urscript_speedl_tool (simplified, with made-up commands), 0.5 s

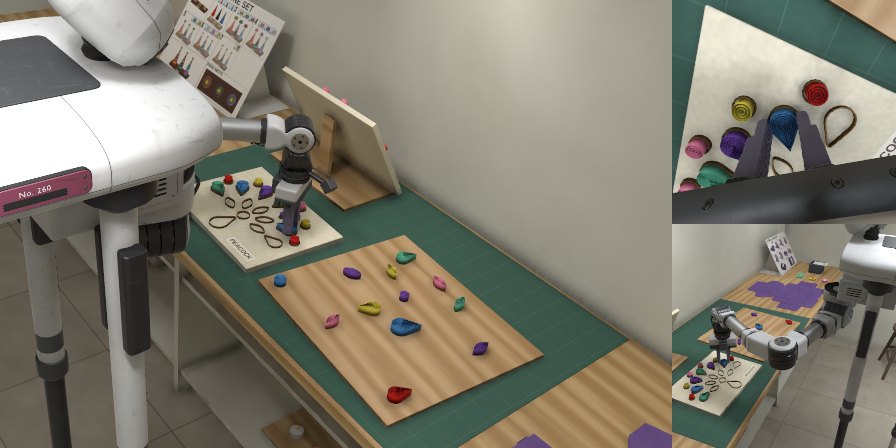R 14 1007 1500, 0 100 0, -30 0 -95, 27. Base. Camera 1843, 6 55 83, 99 -11 0

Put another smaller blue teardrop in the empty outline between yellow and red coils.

speedl(in_tool([0.000, 0.000, 0.002, 0.00, 0.00, 0.00]), a=5)
rq_move(158)
set_base([0.000, 0.000, 0.000])
